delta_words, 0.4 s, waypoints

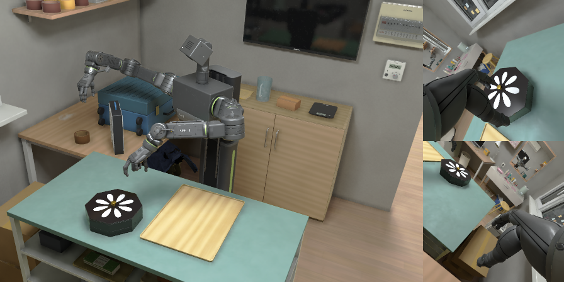R -568 841 1930, 0 100 0, -32 0 -95, 70, tips 13 -2 105, 20 80 105, 5 81 106, -8 34 55, -18 33 50. L -255 950 1446, -3 100 -2, 88 3 48, 70, tips 12 2 104, 20 -80 106, 5 -80 105, -9 -34 56, -18 -33 50. Base. Camera 1143, 3 48 88, 100 -6 0

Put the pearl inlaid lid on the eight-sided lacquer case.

done
